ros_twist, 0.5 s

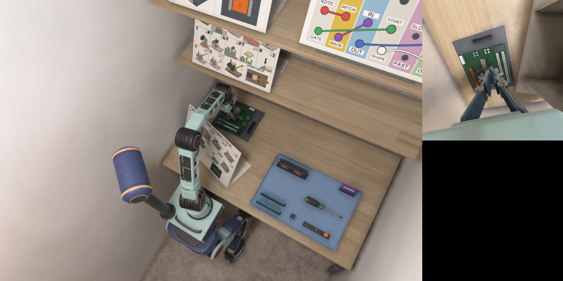R 565 97 152, 8 1 -100, -100 0 -8, 8. Base. Camera -117 -563 1800, 26 37 -89, 52 -83 -19

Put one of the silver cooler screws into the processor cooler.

twist: {linear: {x: 0.079, y: 0.171, z: -0.105}, angular: {x: -0.02, y: 0.16, z: -0.01}}
gripper: {position: 0.000}
cmd_vel: {linear: {x: 0.000, y: 0.000}, angular: {z: 0.000}}
